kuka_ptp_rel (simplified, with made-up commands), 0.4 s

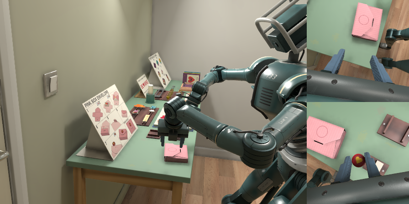R joints 74 55 -87 123 -121 64 39, 445 -147 84, 39 26 -88, 55 -83 0, 31. L joints 66 47 -64 96 -84 78 -47, 486 145 126, 0 -50 -87, -100 1 -1, 60. Torso joints 373. Base. Camera 502 1165 597, 6 -96 -29, -100 -7 4

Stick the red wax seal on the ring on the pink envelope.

R: PTP_REL {A1 -0.04, A2 -18.35, A3 -0.44, A4 -8.32, A5 -2.75, A6 3.82, A7 4.70}
R: GRIP(25.2)
L: PTP_REL {A1 -0.01, A2 0.00, A3 -0.02, A4 0.07, A5 -0.05, A6 -0.03, A7 0.07}
